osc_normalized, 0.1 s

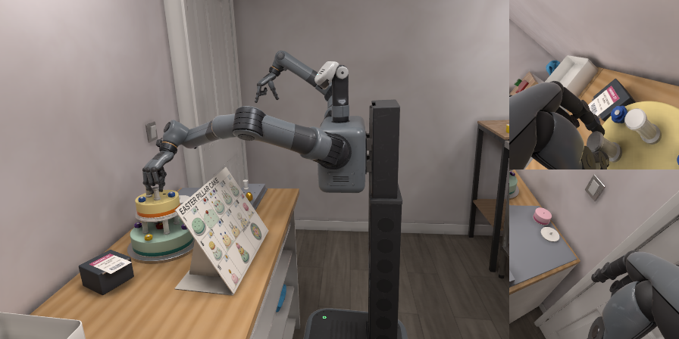R 462 -529 435, -1 0 -100, 90 43 -1, 71, tips 17 -13 122, 29 104 124, 6 43 75, -13 40 66. L 676 339 237, -3 11 -99, -33 -94 -10, 8, tips 16 -29 123, 25 -62 125, 6 -45 63, -14 -43 56. Base. Camera -22 1496 671, 26 -92 -29, -96 -25 -8

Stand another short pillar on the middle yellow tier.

[0.000, 0.000, 0.000, 0.000, 0.000, 0.000, -0.46, 0.000, 0.000, 0.000, 0.000, 0.000, 0.000, 0.000, 0.000, 0.000, 0.000, 0.000, 0.000, -0.004, -0.015, 0.059, 0.000, 0.000, 0.000, 0.58, 0.000, 0.013, 0.000, 0.001, -0.014, -0.003, 0.000, 0.000, 0.013, 0.000, 0.007, 0.016, 0.000, 0.000, 0.000]
